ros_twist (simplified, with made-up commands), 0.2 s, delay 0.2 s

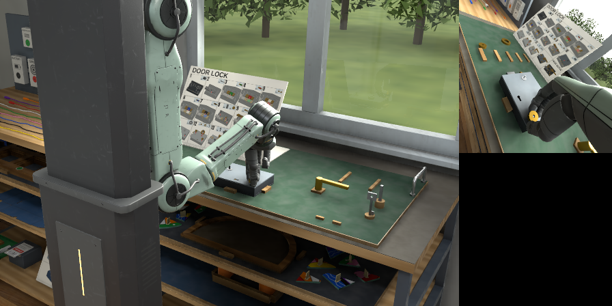R 489 -4 64, -1 0 -100, 86 52 -1, 18, tips 18 35 148, 31 72 150, 8 71 150, -13 48 79. Base. Camera -800 -758 735, 78 51 -37, 55 -83 1

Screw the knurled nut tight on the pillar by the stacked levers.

twist: {linear: {x: 0.000, y: 0.002, z: -0.001}, angular: {x: -0.02, y: 0.00, z: -1.11}}
gripper: {position: 0.001}
thumb: {thumb_x: 0.000, thumb_y: 0.000, thumb_z: 0.000}
index: {index_x: 0.000, index_y: 0.000, index_z: 0.000}
middle: {middle_x: 0.000, middle_y: 0.000, middle_z: 0.000}
ring: {ring_x: 0.000, ring_y: 0.000, ring_z: -0.009}
cmd_vel: {linear: {x: 0.000, y: 0.000}, angular: {z: 0.00}}
